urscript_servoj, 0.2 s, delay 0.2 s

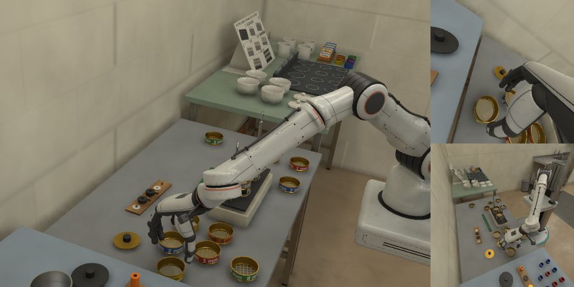R joints -47 48 75 -61 60 78, 641 448 833, -1 -2 -100, 94 -34 -1, 96, tips 22 7 177, 34 125 178, 9 125 178, -14 57 94, -30 56 84. Torso joints 493. Base. Camera 223 1408 1688, 29 -84 -45, -93 -37 9
servoj([-0.8127, 0.8453, 1.3036, -1.0697, 1.0494, 1.3534])
rq_move(75)
set_thumb([0.022, 0.007, 0.177])
set_index([0.034, 0.125, 0.178])
set_middle([0.009, 0.125, 0.178])
set_ring([-0.014, 0.057, 0.094])
set_little([-0.030, 0.056, 0.084])
set_torso([0.493])
set_base([0.000, 0.000, 0.0000])

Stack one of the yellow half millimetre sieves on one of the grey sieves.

servoj([-0.8200, 0.8947, 1.2994, -1.0958, 1.0036, 1.4323])
set_thumb([0.021, 0.007, 0.177])
set_base([0.000, 0.000, 0.0001])
